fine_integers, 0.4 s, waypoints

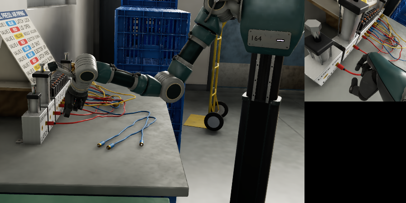R 394 -597 79, 25 -17 -95, -78 -62 -10, 10, tips 16 30 106, 18 66 108, 6 44 66, -10 41 58, -22 40 52. Base. Camera 1324 163 492, -87 -40 -28, -43 90 5
39375,-59659,7875,27501,-13553,4661,986,1558,3012,10640,1817,6558,10819,642,4438,6577,-970,4059,5810,-2243,4035,5163,0,0,0

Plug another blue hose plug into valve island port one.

36565,-50053,6644,30564,-3462,6121,1232,1631,2759,10718,1716,6590,10723,642,4376,7324,-971,4022,6323,-2143,3920,5817,-8,5,-3
